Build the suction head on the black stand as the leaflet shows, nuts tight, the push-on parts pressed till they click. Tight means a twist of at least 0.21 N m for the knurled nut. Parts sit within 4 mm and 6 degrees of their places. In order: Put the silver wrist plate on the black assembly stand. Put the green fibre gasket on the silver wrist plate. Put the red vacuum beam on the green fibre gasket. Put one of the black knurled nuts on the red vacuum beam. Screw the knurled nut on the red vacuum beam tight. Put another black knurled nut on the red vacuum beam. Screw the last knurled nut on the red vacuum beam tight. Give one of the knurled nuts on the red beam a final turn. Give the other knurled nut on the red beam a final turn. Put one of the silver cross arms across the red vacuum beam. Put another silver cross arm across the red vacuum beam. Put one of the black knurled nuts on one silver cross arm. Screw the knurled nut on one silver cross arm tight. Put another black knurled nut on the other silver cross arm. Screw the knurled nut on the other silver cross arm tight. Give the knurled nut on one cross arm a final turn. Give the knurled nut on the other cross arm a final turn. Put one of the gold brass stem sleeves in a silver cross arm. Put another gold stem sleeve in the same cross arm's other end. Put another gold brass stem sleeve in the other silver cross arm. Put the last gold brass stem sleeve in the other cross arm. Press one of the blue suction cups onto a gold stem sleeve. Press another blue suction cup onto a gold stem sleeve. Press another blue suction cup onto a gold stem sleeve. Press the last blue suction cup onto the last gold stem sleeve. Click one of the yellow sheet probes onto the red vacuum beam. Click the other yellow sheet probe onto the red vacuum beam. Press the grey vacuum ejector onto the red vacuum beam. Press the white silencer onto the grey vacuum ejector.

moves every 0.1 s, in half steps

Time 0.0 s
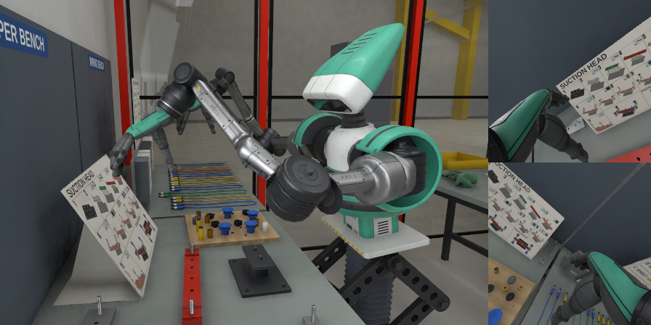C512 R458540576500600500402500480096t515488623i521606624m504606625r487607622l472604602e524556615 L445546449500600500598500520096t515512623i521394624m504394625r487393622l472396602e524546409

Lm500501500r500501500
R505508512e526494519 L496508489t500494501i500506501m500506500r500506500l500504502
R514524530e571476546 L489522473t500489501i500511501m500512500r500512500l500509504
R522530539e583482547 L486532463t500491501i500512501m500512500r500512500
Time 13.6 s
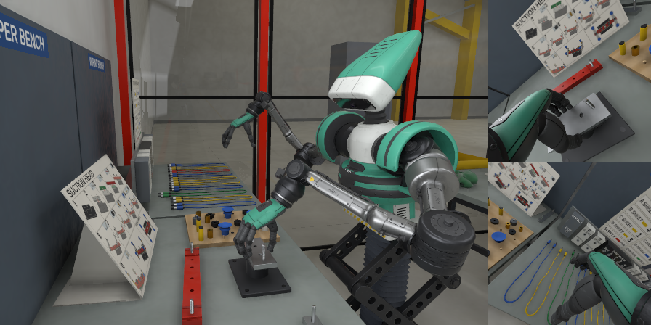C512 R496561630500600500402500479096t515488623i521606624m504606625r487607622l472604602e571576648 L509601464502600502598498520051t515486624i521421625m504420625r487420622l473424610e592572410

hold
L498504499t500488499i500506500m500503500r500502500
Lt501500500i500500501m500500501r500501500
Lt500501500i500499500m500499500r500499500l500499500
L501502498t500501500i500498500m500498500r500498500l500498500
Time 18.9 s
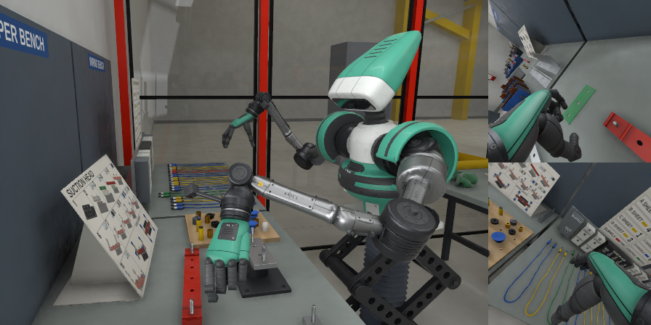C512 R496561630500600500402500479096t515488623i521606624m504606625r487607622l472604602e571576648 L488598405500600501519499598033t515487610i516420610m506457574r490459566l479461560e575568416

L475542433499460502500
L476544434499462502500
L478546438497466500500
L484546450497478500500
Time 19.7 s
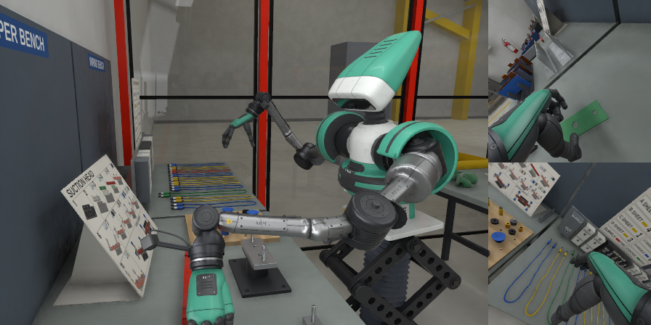C512 R496561630500600500402500479096t515488623i521606624m504606625r487607622l472604602e571576648 L481613386500600500488500599033t515487609i516420610m506457575r490459566l479461560e562567426

L500500500500500500500
hold
L500498500
hold
hold
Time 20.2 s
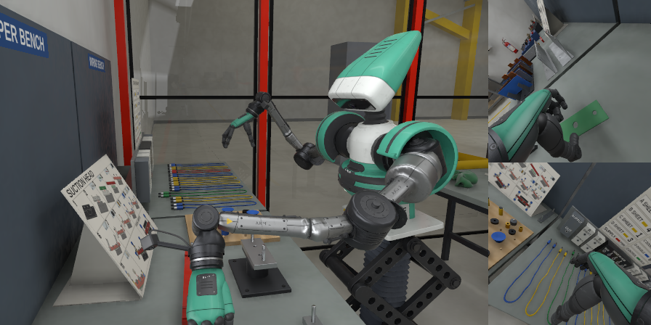C512 R496561630500600500402500479096t515488623i521606624m504606625r487607622l472604602e571576648 L481613386500600500488500599033t515487609i516420610m506457575r490459566l479461560e562567426

hold
L500502500
L502504501
L502504501
L503504500
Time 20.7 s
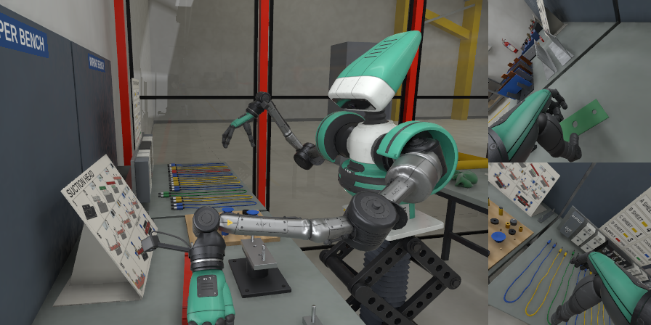C512 R496561630500600500402500479096t515488623i521606624m504606625r487607622l472604602e571576648 L481613386500600500487500599033t515487609i516420610m506457575r490459566l479461560e563568426

L503506500
L503510500
L500510500
L500510500
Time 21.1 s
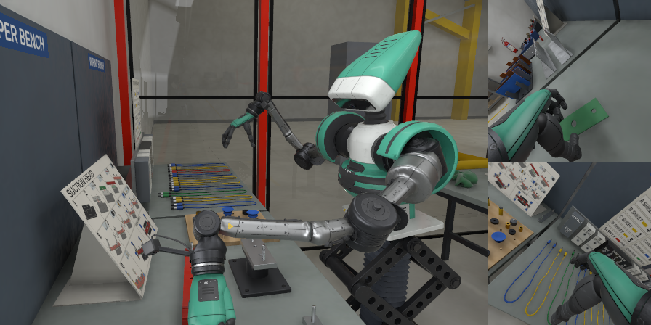C512 R496561630500600500402500479096t515488623i521606624m504606625r487607622l472604602e571576648 L481615386500600500488500599033t515487609i516420610m506457575r490459566l479461560e563569426

L500510500
L502512501
L502512501
L500512500
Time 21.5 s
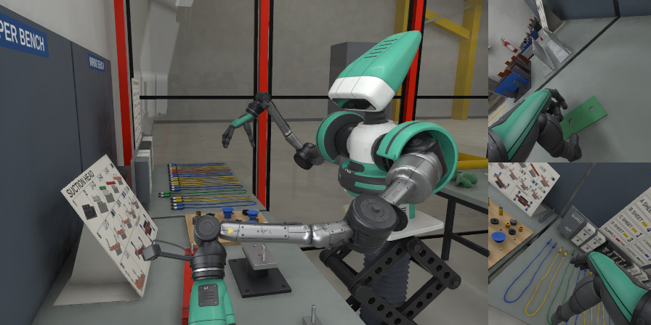C512 R496561630500600500402500479096t515488623i521606624m504606625r487607622l472604602e571576648 L481618386500600500488500599033t515487609i516420610m506457575r490459566l479461560e563570426

L498510499
L500510500
L500508500
L500506500
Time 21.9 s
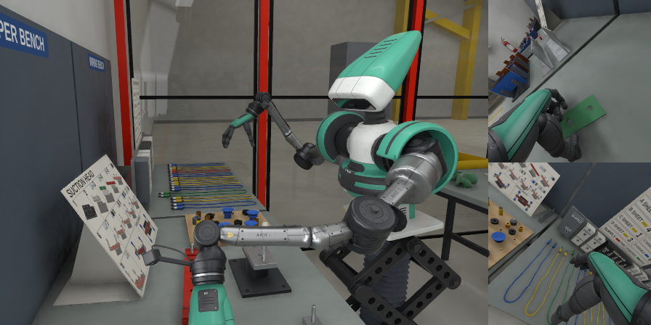C512 R496561630500600500402500479096t515488623i521606624m504606625r487607622l472604602e571576648 L481620386500600500488500599033t515487609i516420610m506457575r490459566l479461560e563570427

L500506500
L502506501
L500506500
L500506500
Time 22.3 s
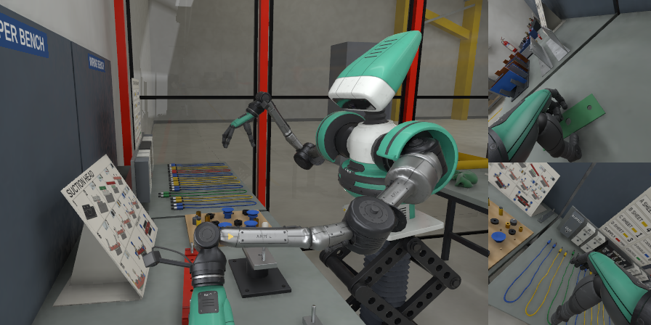C512 R496561630500600500402500479096t515488623i521606624m504606625r487607622l472604602e571576648 L481621386500600500487500599033t515487609i516420610m506457575r490459566l479461560e563571427

L500500500
hold
Li499499501
hold
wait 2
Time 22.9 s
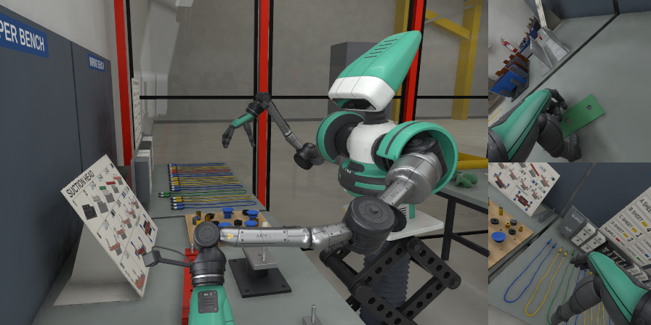C512 R496561630500600500402500479096t515488623i521606624m504606625r487607622l472604602e571576648 L481621386500600500488500599034t515487609i515420611m506457575r490459566l479461560e563571427

L502502501t501497497i501502497
L502504501t501492497i501508497
L500506500t500495499i500501500
L500504500t500496499i501504499m500500498r500500499l500500499
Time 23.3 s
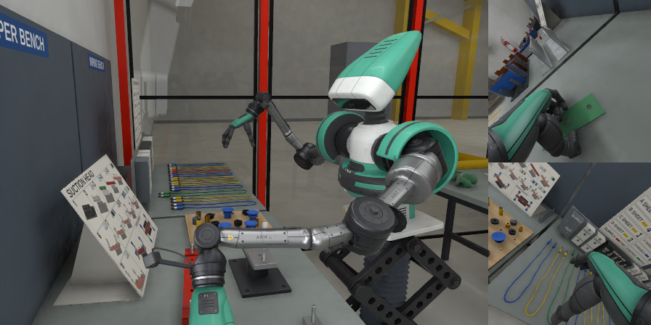C512 R496561630500600500402500479096t515488623i521606624m504606625r487607622l472604602e571576648 L481621386500600500487500599026t516482607i516424608m506457574r490459566l479461560e563571427

Lt500496498m500500497r500500497l500500497
Li501505498m500500497
Lt500496499m500500497r500500497l501500497
Lt500496499m500500497r500500497
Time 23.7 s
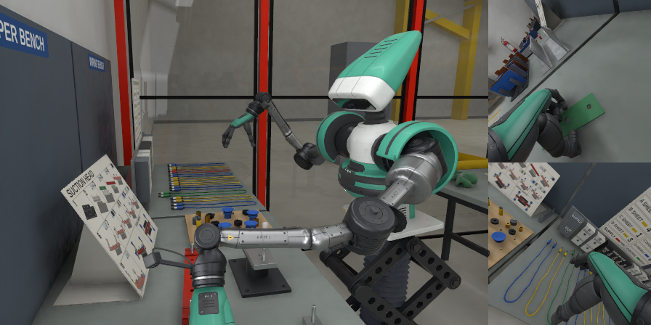C512 R496561630500600500402500479096t515488623i521606624m504606625r487607622l472604602e571576648 L481622386500600500487500599026t516481607i516424608m506457571r490460563l479461557e563571427

Lt500495499i500506499m500500497l500499498
Lt500494499m500500497r500499498l500499498
Lt500493499i501507498m500500497r500499498
Li501508498r500499498l500499498
Lt500492498m500499498r499499498
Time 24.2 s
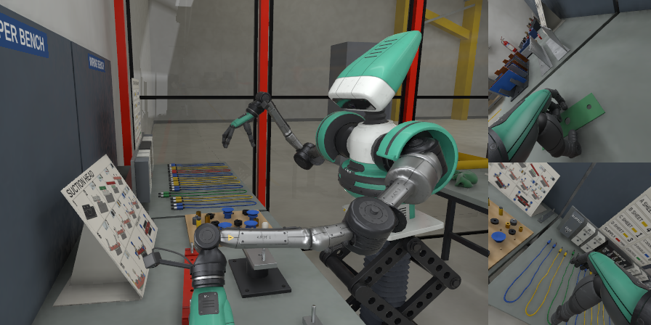C512 R496561630500600500402500479096t515488623i521606624m504606625r487607622l472604602e571576648 L481622386500600500488500599026t516481607i516424608m506456566r490458559l479459553e563571427

hold
Li501509498m500499498r500499498l500499498
L500496500
L500488500
L500480500
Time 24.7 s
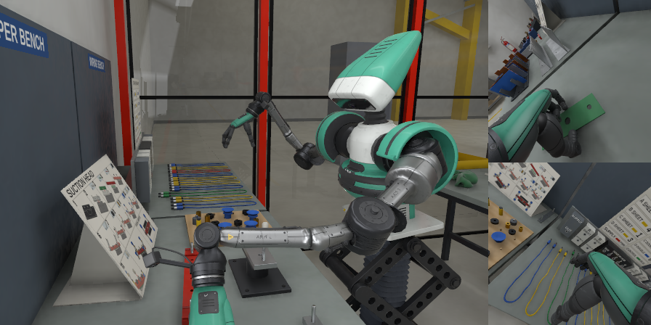C512 R496561630500600500402500479096t515488623i521606624m504606625r487607622l472604602e571576648 L481621386500600500488500599027t516481607i516424608m506455564r490457557l478458551e563571427

L500478500
L502472504500504500500
L504464508500510500500
L507460516500522500500
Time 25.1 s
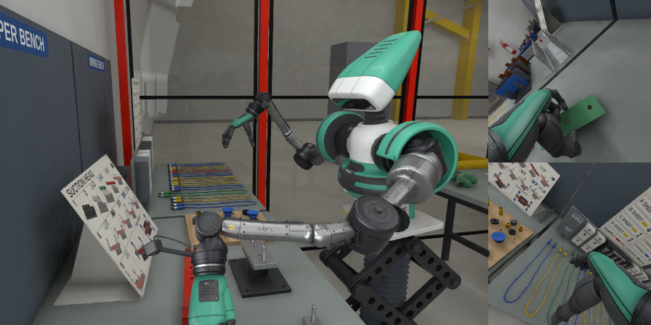C512 R495561630500600500402500479096t515488623i521606624m504606625r487607622l472604602e571576648 L482615387500600500491500600027t516481607i516424608m506455564r490457557l478458551e564570425

L510460526500532500500
L512462533500538500500
L514464537500538500500
L514466540500538500500
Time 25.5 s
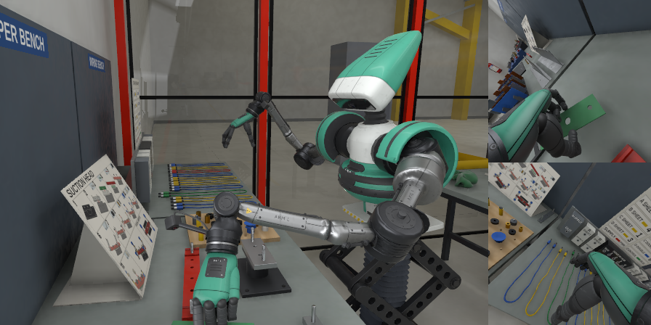C512 R496561630500600500402500479096t515488623i521606624m504606625r487607622l472604602e571576648 L484607393500600499516501599027t516481607i516424608m506455564r490457557l478458551e573571418

L514468540501538498500
L515470541501540498500
L514472543503540500500e539488475
L514474543502538501500
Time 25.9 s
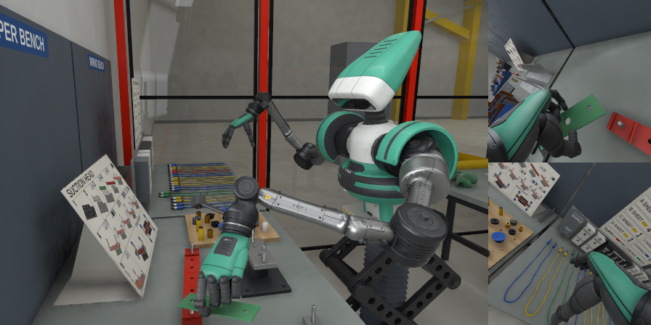C512 R496561630500600500402500479096t515488623i521606624m504606625r487607622l472604602e571576648 L487601402500600500544500590027t516481607i516424608m506455564r490457557l478458551e582569413

L516474544500538500500
L514476545500538500500
L514476545501538498500
L516476544501538498500
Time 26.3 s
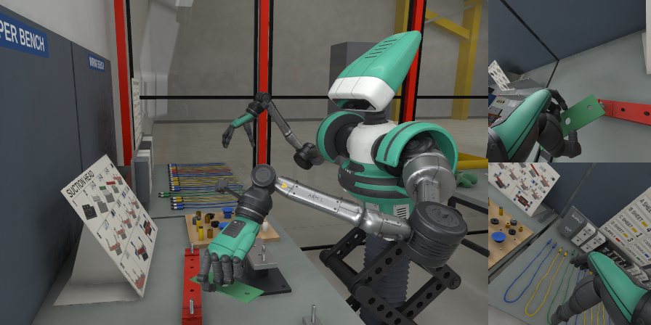C512 R496561630500600500402500479096t515488623i521606624m504606625r487607622l472604602e571576648 L490596412500600499567500575027t516481607i516424608m506455564r490457557l478458551e588568409

L516476544500540500500
L516478544502540501500
L516478547503538500500
L516480547501538498500
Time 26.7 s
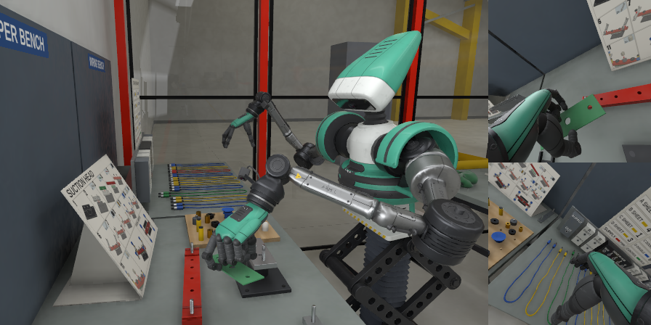C512 R496561630500600500402500479096t515488623i521606624m504606625r487607622l472604602e571576648 L494591421500600500585500553027t516481607i516424608m506455564r490457557l478458551e593565407

L516480547500538500500
L514480545500538500500
L514480545500536500500
L516480544500526500500
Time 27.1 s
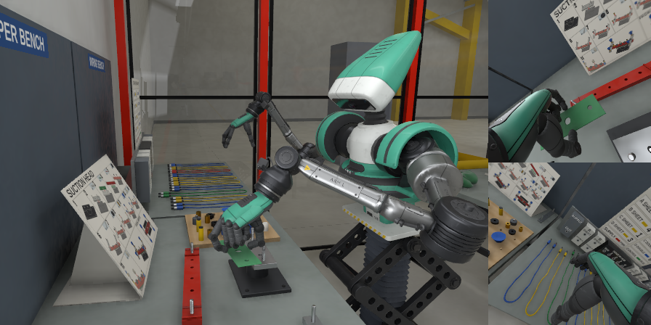C512 R496561630500600500402500479096t515488623i521606624m504606625r487607622l472604602e571576648 L497587431500600499596500527027t516481607i516424608m506455564r490457557l478458551e596564406

L514484540503514500500
L508490525
L502496510
hold
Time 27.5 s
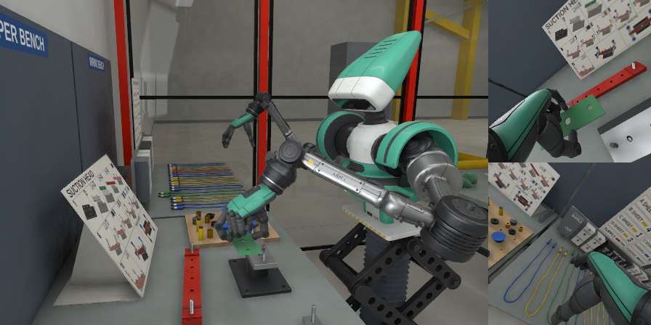C512 R496561630500600500402500479096t515488623i521606624m504606625r487607622l472604602e571576648 L499585437500600500598500521027t516481607i516424608m506455564r490457557l478458551e596564406

hold
R500498500 L500498500
R502488501e497494497 L502488501e500492503
R503472500e495482493 L502470501499500502500e499484507
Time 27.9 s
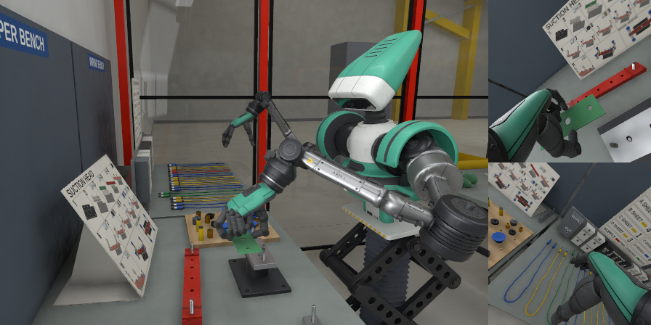C512 R496559630500600500402500479096t515488623i521606624m504606625r487607622l472604602e571576648 L499583437500600500598500522027t516481607i516424608m506455564r490457557l478458551e596563406

R504454501500500503500e495466493 L501452498e498478512
R504446501e495456496 L503446500e496476515
R502448501e497452497 L503448500e494474513
R498454499e498454499 L500456500e497472513
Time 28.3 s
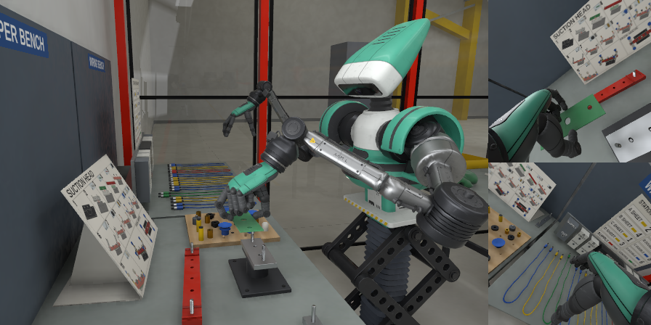C512 R496548630499600500402499479096t515488623i521606624m504606625r487607622l472604602e570567647 L499572437499600500598501522027t516481607i516424608m506455564r490457557l478458551e595558409

R498462499e500460497 L498464499e498472512
R498464499e498462496 L497464500e497474513
R497468500e499466494 L500468500e499476514
R499478502500500500500e502474491 L500478500e501482514
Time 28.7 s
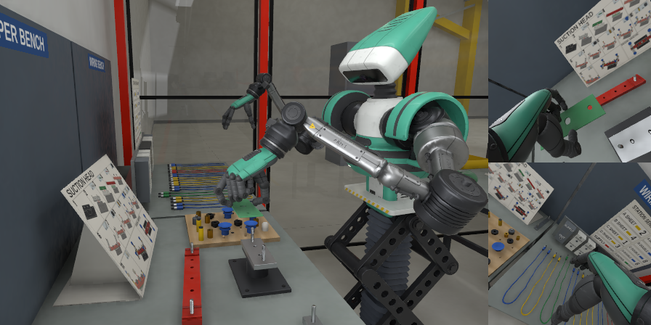C512 R496541630499600500402499479096t515488623i521606624m504606625r487607622l472604602e570559646 L499565437499600500598501521027t516481607i516424608m506455564r490457557l478458551e595553411

R500492500e501490493 L500494500e500494510
hold
hold
L498496499500500500500
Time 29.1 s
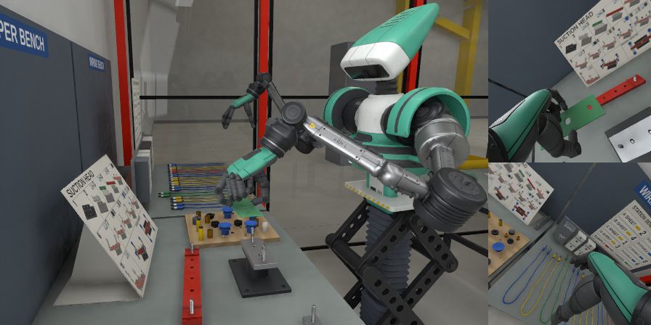C512 R496541630499600500402499479096t515488623i521606624m504606625r487607622l472604602e570558645 L499565437500600500598501521027t516481607i516424608m506455564r490457557l478458551e595552412

hold
L503500505
L509510520
L512524539
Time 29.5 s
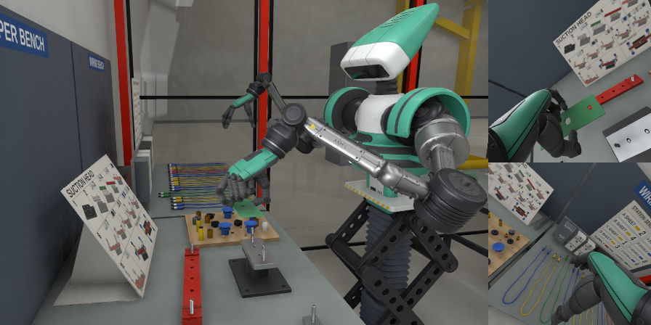C512 R496540630499600500402499479096t515488623i521606624m504606625r487607622l472604602e570558645 L500566438500600500598500522027t516481607i516424608m506455564r490457557l478458551e595552412

L517538558
L523548570
R500500500 L524554574500500497500
L524556574
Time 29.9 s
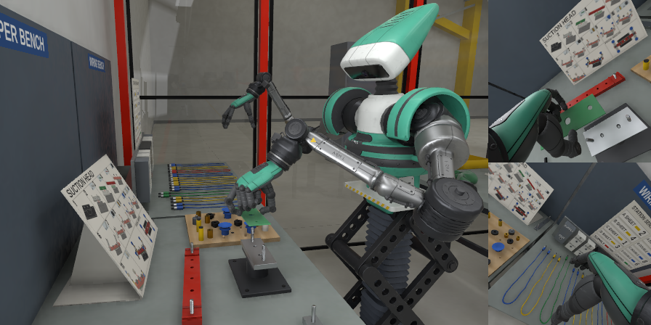C512 R496541630499600500402499479096t515488623i521606624m504606625r487607622l472604602e570558645 L505577454501600500598499522027t516481607i516424608m506455564r490457557l478458551e596557415

L523558570
L520556561
L513546541
L508532522
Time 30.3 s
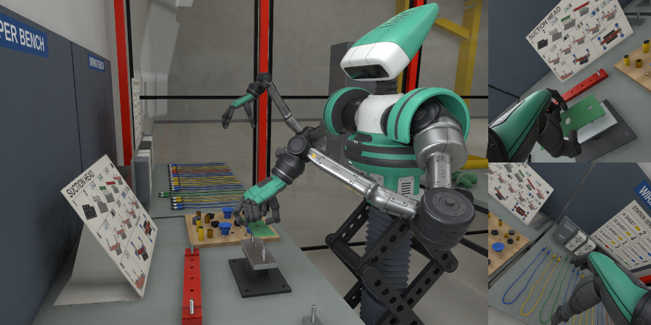C512 R496541630499600500402499479096t515488623i521606624m504606625r487607622l472604602e570558645 L509588465501600500598499522027t516481607i516424608m506455564r490457557l478458551e596563418

L504516508
hold
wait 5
L500500500502500501500
L502504501503500503500
